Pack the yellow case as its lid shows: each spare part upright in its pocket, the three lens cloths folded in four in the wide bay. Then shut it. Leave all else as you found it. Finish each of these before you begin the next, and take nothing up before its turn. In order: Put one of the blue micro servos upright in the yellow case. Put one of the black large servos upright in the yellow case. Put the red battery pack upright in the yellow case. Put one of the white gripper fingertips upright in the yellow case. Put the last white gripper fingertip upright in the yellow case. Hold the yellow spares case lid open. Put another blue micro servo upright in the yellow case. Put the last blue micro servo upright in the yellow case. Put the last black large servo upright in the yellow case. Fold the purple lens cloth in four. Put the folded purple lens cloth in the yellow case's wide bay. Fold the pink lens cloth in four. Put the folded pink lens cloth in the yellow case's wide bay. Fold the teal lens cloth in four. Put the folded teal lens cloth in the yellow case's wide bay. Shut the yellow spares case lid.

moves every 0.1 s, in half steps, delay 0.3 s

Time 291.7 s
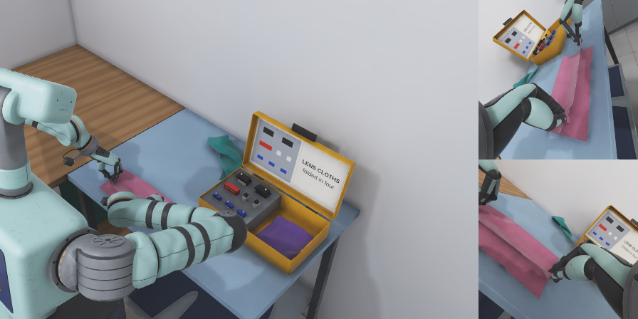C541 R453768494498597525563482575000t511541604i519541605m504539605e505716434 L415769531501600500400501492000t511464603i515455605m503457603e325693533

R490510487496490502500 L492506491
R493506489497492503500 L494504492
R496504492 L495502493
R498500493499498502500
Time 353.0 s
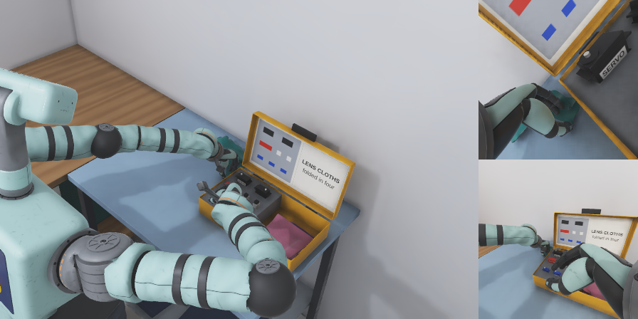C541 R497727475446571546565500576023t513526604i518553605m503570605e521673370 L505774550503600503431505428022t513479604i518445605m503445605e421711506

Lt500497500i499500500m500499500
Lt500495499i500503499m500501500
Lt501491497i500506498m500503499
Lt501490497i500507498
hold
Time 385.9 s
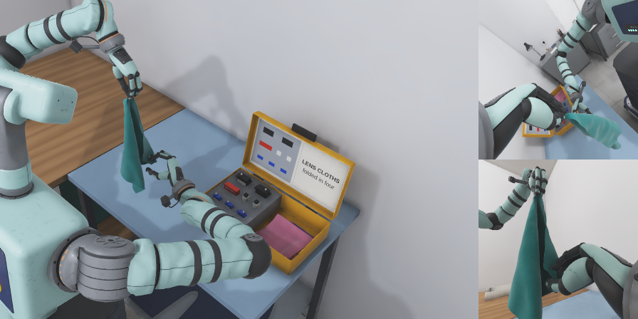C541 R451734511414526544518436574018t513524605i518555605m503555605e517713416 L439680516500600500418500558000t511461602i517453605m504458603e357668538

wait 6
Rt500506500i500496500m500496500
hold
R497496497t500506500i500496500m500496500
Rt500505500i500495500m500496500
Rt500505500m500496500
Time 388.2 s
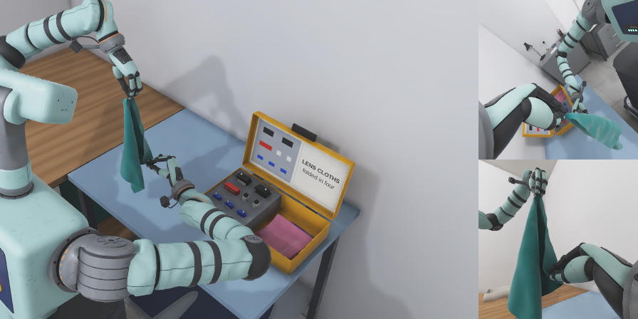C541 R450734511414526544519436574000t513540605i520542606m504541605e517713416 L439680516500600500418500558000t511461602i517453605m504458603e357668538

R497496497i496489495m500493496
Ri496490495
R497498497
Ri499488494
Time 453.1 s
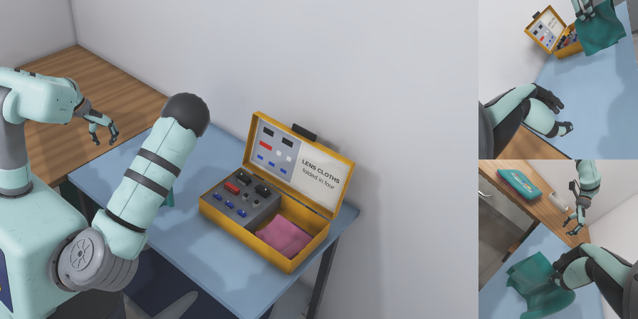C541 R454738503500600500444500583000t511536603i519543604m504546605e484639437 L408750552501600492401500483026t513480605i518441605m504441605e320680529

R546494463500528500500
R549496460500528500500
R549498460500528500500
R550498458498528499500
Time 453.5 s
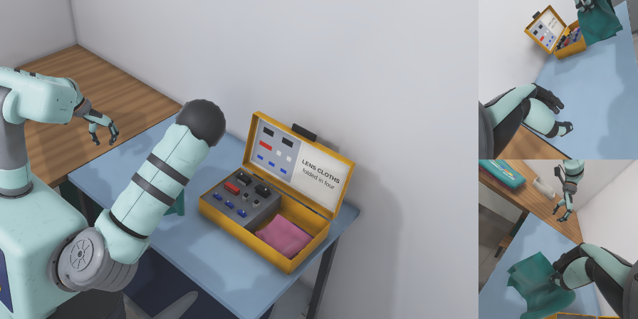C541 R463736496500600500463500593000t511536603i519543604m504546605e493638428 L408750552501600492401500483026t513480605i518441605m504441605e320680529

R553498458498528499500
R553498458500528500500
R550498458500528500500
R551500457498528499500i497487494
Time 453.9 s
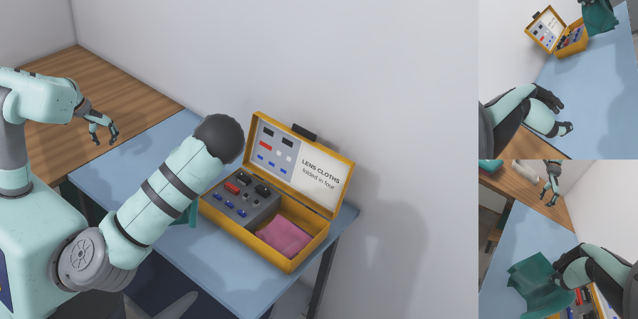C541 R475736487500600500484500599000t511536603i519543604m504546605e500638418 L408750552501600492401500483026t513480605i518441605m504441605e320680529

R553500458498528499500e526514452
R551500459500528500500e534524443
R553500458500528500500t504520491e534530440
R554502459498528499500i495489494e531534440
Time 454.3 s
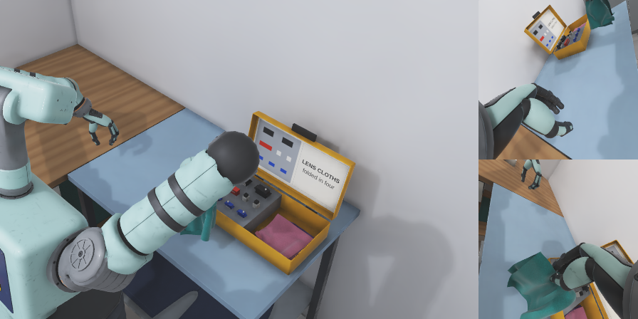C541 R488737478500600500508500600000t511536603i521542604m504546605e507640406 L408750552501600492401500483026t513480605i518441605m504441605e320680529

R556506460498528499500e527538445
R557508462500530500500m500491496e526542443
R559508463500530500500i494490495e522542445
R559510463501528498500e517544447
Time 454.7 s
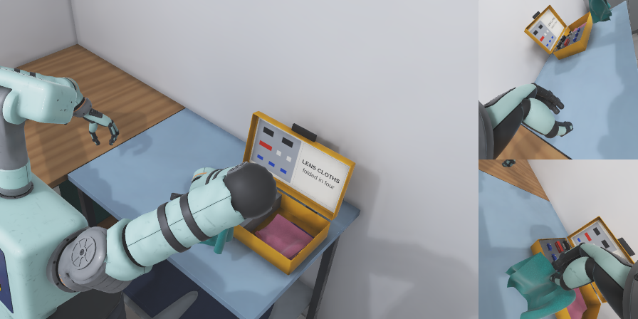C541 R498738470500600500527500596000t511536603i522541604m504546605e514648392 L408750552501600492401500483026t513480605i518441605m504441605e320680529

R558512464501528498500e513542456
R555512468498526499500e510538462
R548512472498522499500t505520490
R539510478501518498500
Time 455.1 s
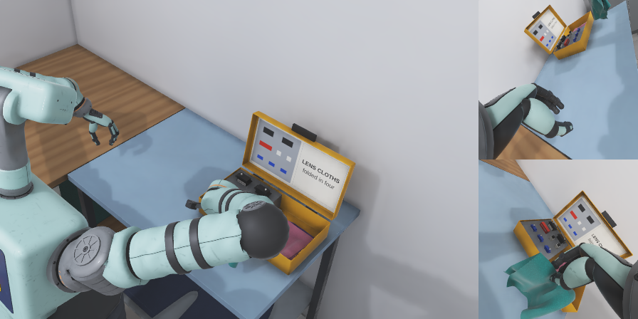C541 R513741461500600501550500586000t511536603i522541604m503546605e518657379 L408750552501600492401500483026t513480605i518441605m504441605e320680529

R531506481501514498500
R523504485500510500500
R516502490500508500500
R509498495e503508497
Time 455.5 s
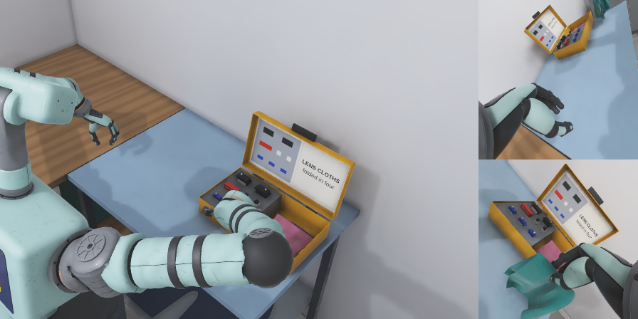C541 R522743457500600500561500579000t511536603i522541604m503546605e519662374 L408750552501600492401500483026t513480605i518441605m504441605e320680529

hold
hold
hold
hold
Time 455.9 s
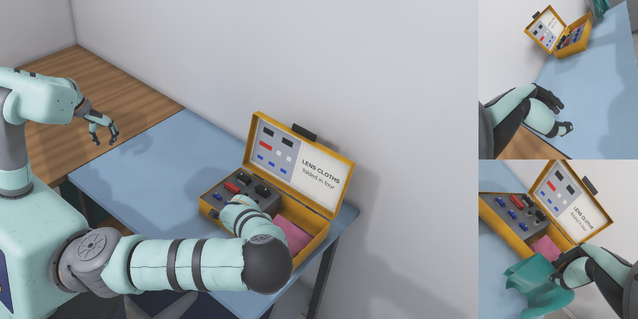C541 R525744455500600500565500576000t511536603i522541604m503546605e519663373 L408750552501600492401500483026t513480605i518441605m504441605e320680529

hold
hold
hold
hold
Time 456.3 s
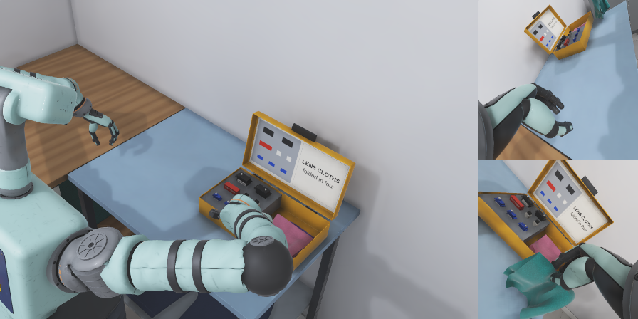C541 R525744455500600500565500576000t511536603i522541604m503546605e519663373 L408750552501600492401500483026t513480605i518441605m504441605e320680529

hold
hold
hold
hold
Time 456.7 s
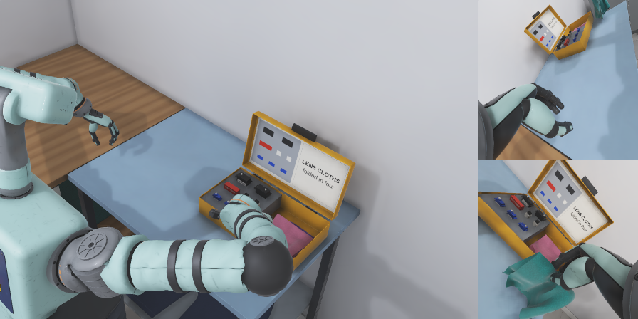C541 R525744455500600500565500576000t511536603i522541604m503546605e519663373 L408750552501600492401500483026t513480605i518441605m504441605e320680529

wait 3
R500500500500502500500
R505502504
R506504508500502500500
R508506512
R511508515500502500500
R514510517500504500500
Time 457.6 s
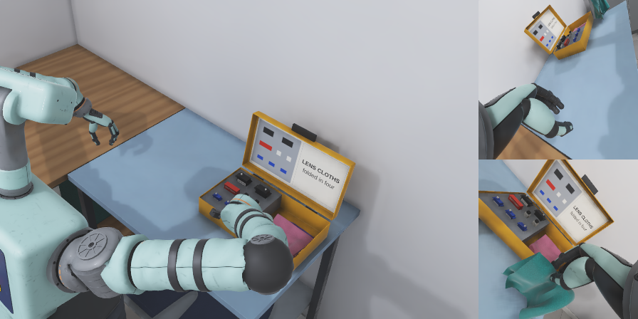C541 R526745456500600500566500575000t511536603i522541604m503546605e519663375 L408750552501600492401500483026t513480605i518441605m504441605e320680529

R516512521501504498500
R519512524501504498500
R521512525500504500500
R521512525
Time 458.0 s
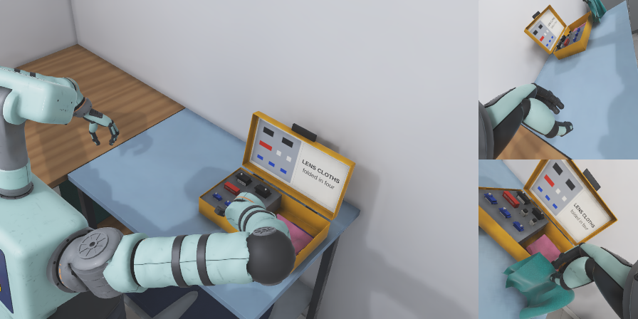C541 R529748461500600500567500574000t511536603i523541604m503546605e521664380 L408750552501600492401500483026t513480605i518441605m504441605e320680529

R522512526501502498500
R522510526
R522508526
R522508526
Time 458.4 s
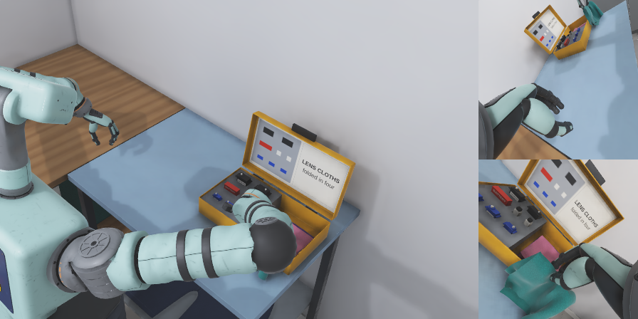C541 R534751467500600500569500572000t511537603i523541604m503546605e522666387 L408750552501600492401500483026t513480605i518441605m504441605e320680529

R522508526e501506534
R524508525e499506536
R521508522e499506533
R518506520e501510527
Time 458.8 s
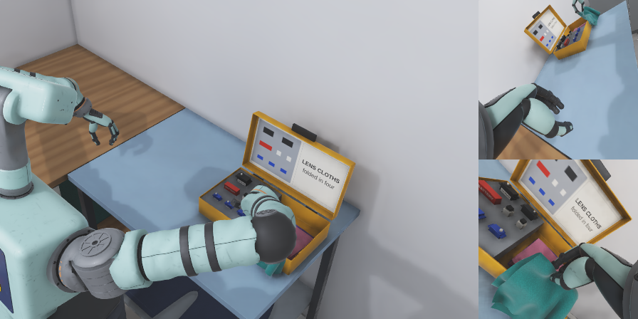C541 R540754474500600500569500572000t511536603i522541604m503546605e522668394 L408750552501600492401500483026t513480605i518441605m504441605e320680529

R516502515
R511504512
R508502509
R506500505
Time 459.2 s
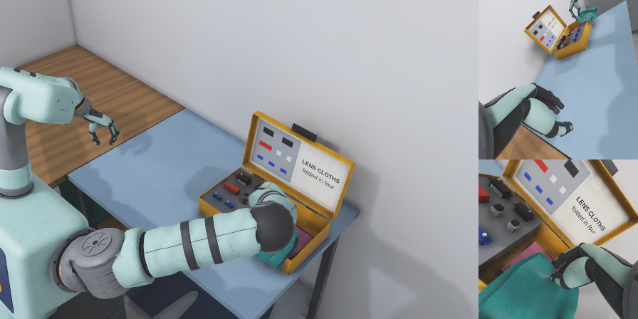C541 R544756478500600500569500572000t511537603i522541604m503546605e522669400 L408750552501600492401500483026t513480605i518441605m504441605e320680529

hold
hold
hold
hold
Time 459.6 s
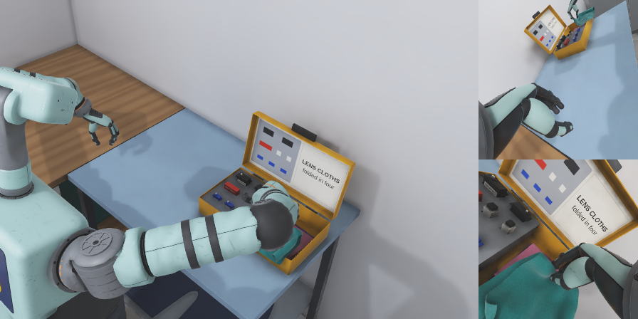C541 R545757480500600500569500572000t511537603i522541604m503546605e522670402 L408750552501600492401500483026t513480605i518441605m504441605e320680529

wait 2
R502498501
R505498504499500502500
R509500508
R512500510
R514502514499498502500
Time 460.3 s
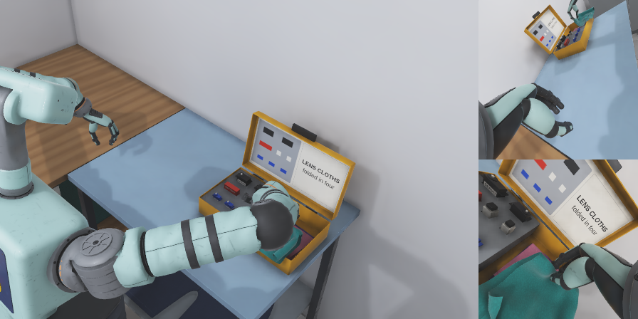C541 R546757480500600500569500572000t511537603i522541604m503546605e522670403 L408750552501600492401500483026t513480605i518441605m504441605e320680529

R516502515
R519502515499498502500
R517504517499498502500
R517506517497498503500
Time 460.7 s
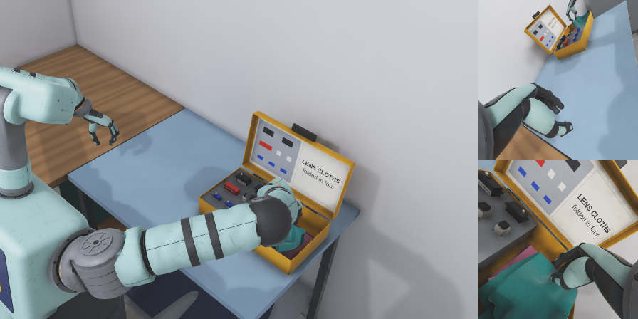C541 R549758483499600499568502573000t511537603i522541604m503546605e522672406 L408750552501600492401500483026t513480605i518441605m504441605e320680529

R516506515
R514510514497498503500
R513512513497498503500e496524527
R508514509e496520527
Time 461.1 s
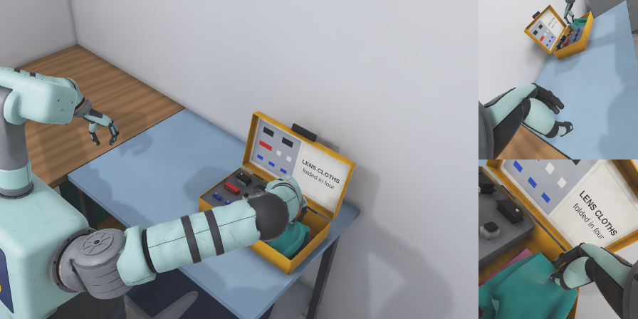C541 R553759487497600497567505574000t511537603i522541604m503546605e521675411 L408750552501600492401500483026t513480605i518441605m504441605e320680529

R503514505499500502500
R502510501
R501506498
R498502499500500500500
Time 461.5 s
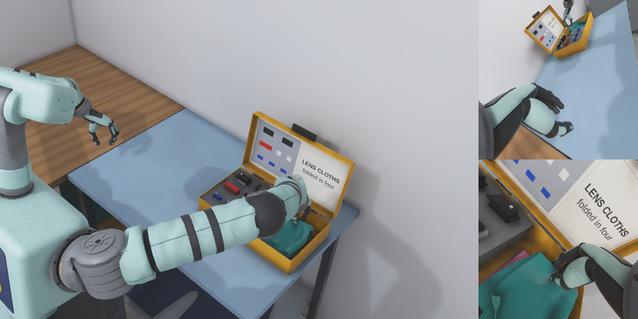C541 R555763490495600495566508574000t511537603i522541604m503546605e520679416 L408750552501600492401500483026t513480605i518441605m504441605e320680529

hold
R500496497
hold
hold
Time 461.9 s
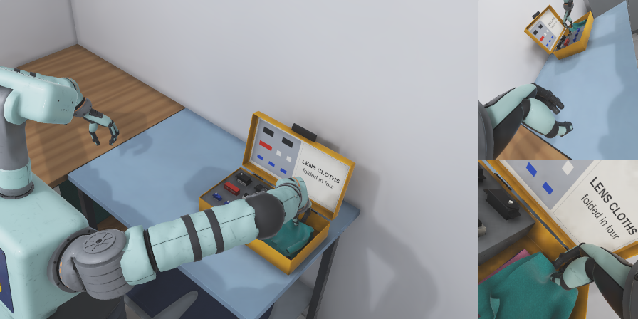C541 R555765491494600494566509574000t511537603i523541604m503546605e520680416 L408750552501600492401500483026t513480605i518441605m504441605e320680529

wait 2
R498498499t504517492i494492496m501493496
R500498500t503505498i495500499m501500499
R500498500t503491501i498509501m501508500
R500500500501500498500t504485502i499514501m501509500
R502500501t504484502i499514501m500509500
R502500501501500498500t501491501i499508500m500504500
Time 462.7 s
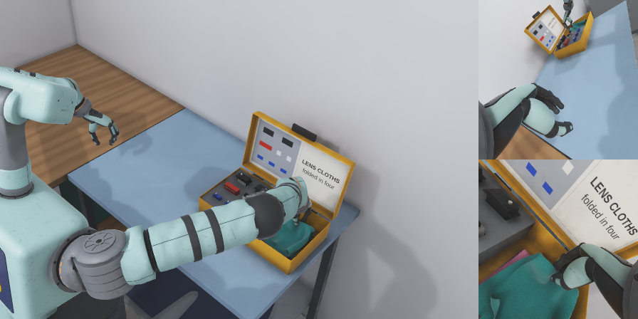C541 R556765491494600494566509574000t509536603i518544604m503548605e520681417 L408750552501600492401500483026t513480605i518441605m504441605e320680529

R502500501503500497500t500497500i500502500
R503500500
hold
R500498500501500498500
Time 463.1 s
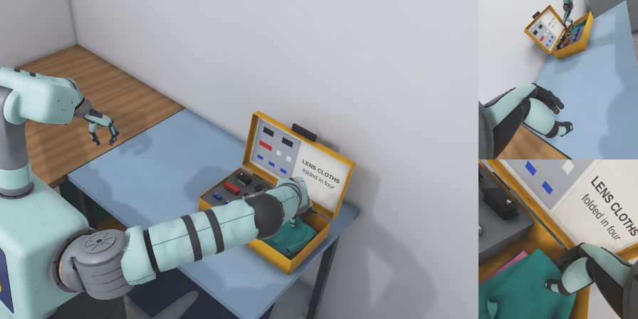C541 R556766492496600495566507575023t513521605i518557605m503557605e520681417 L408750552501600492401500483026t513480605i518441605m504441605e320680529

hold
hold
hold
R497496497501500498500
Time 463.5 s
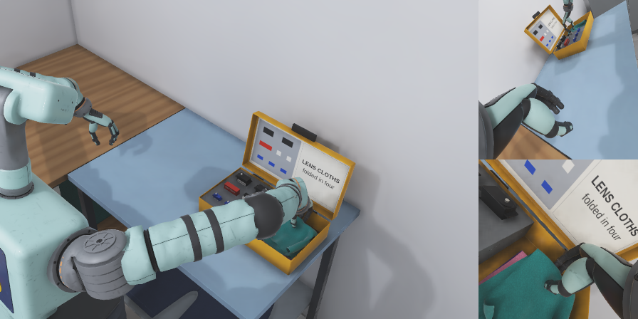C541 R557766492496600496566506575022t513522604i518557605m504557605e520682418 L408750552501600492401500483026t513480605i518441605m504441605e320680529

R498494499503500497500
R501492498504500495500
R501492498507500495500
R500492497508500494500
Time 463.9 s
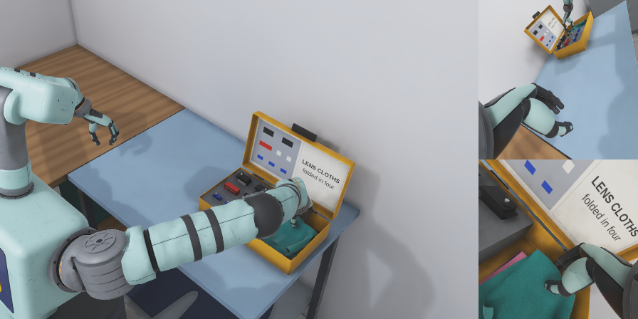C541 R557766493497600496566505575022t513522604i518557605m504557605e520681418 L408750552501600492401500483026t513480605i518441605m504441605e320680529

R500488497509500492500
R497478497510500490500e509504479
R497470497512500489500e511504468
R497464495512498492500e508494471
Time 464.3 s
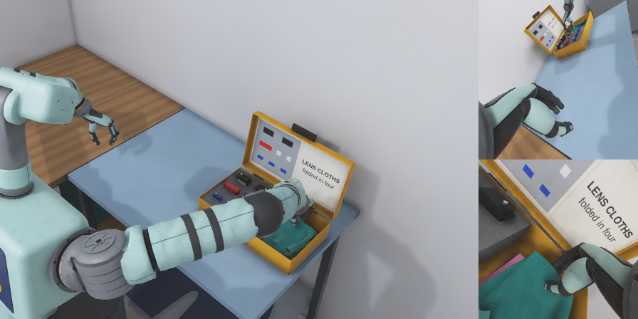C541 R557764493502600501566498575022t513522604i518557605m504557605e520679416 L408750552501600492401500483026t513480605i518441605m504441605e320680529

R492458494511498493500e506486474
R488456495508500494500e503484477
R487456497507500495500e501482483
R487456497505498497500
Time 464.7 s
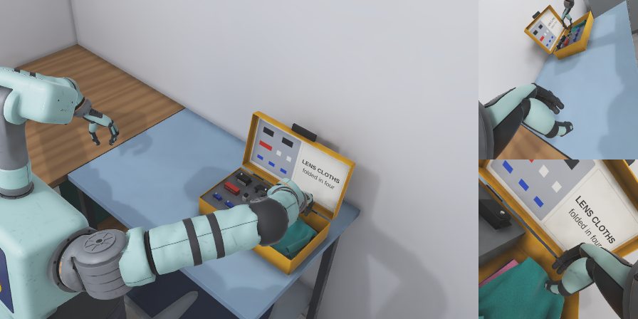C541 R557758493509599510565487575022t513522604i518557605m504557605e522678409 L408750552501600492401500483026t513480605i518441605m504441605e320680529

R488456495504498495500
R488462495504498495500
R490466497505500497500
R491470495504500498500
